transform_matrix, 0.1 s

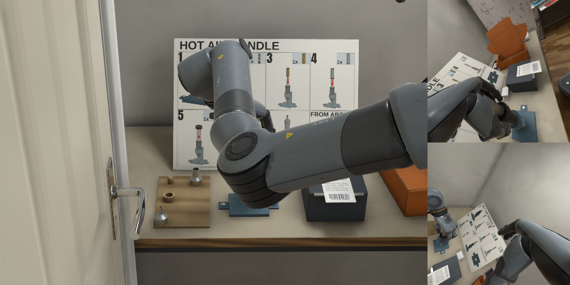R 504 -38 476, 0 0 -100, 100 0 0, 96, tips 17 -13 122, 29 106 123, 6 107 125, -18 107 121. L 605 164 147, 1 -1 -100, -5 100 -1, 47, tips 18 -15 123, 26 -78 125, 6 -78 125, -13 -41 61. Camera -388 891 909, 72 -46 -52, -54 -84 -1
right matrix: 0.000 1.000 0.000 0.504 1.000 0.000 0.000 -0.038 0.000 0.000 -1.000 0.476; gripper: 0.096; thumb: 0.017 -0.013 0.122; index: 0.029 0.106 0.123; middle: 0.006 0.107 0.125; ring: -0.018 0.107 0.121
left matrix: -0.999 -0.051 0.007 0.605 -0.051 0.999 -0.013 0.164 -0.007 -0.014 -1.000 0.147; gripper: 0.047; thumb: 0.018 -0.015 0.123; index: 0.026 -0.078 0.125; middle: 0.006 -0.078 0.125; ring: -0.013 -0.041 0.061

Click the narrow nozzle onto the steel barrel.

left matrix: -0.998 -0.059 0.007 0.605 -0.059 0.998 -0.013 0.164 -0.007 -0.014 -1.000 0.149; thumb: 0.017 -0.015 0.123; index: 0.027 -0.079 0.125; ring: -0.013 -0.040 0.065
